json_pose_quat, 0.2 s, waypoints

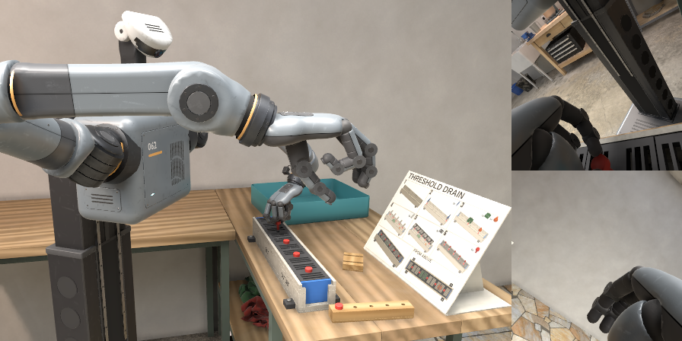R 588 -343 426, 45 22 -87, 79 37 50, 31, tips 17 23 124, 26 71 124, 6 70 124, -13 40 66. L 320 354 105, -1 -3 -100, 50 86 -3, 5, tips 17 -31 108, 25 -59 109, 6 -45 63, -14 -43 56. Base. Camera 645 -904 565, -30 93 -21, 95 31 0
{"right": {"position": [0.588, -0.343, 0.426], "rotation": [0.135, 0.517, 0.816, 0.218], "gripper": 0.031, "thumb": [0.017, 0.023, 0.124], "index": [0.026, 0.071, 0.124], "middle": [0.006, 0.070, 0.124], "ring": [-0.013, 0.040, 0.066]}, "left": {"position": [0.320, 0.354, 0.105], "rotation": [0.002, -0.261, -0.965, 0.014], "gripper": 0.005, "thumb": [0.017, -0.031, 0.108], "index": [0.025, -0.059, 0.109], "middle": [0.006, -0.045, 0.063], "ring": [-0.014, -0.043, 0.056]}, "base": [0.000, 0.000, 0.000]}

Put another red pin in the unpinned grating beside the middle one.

{"right": {"position": [0.588, -0.343, 0.425], "index": [0.025, 0.070, 0.124], "middle": [0.006, 0.071, 0.124]}, "left": {"position": [0.320, 0.353, 0.106], "gripper": 0.000, "thumb": [0.018, -0.035, 0.106], "index": [0.025, -0.054, 0.106], "ring": [-0.013, -0.043, 0.056]}}
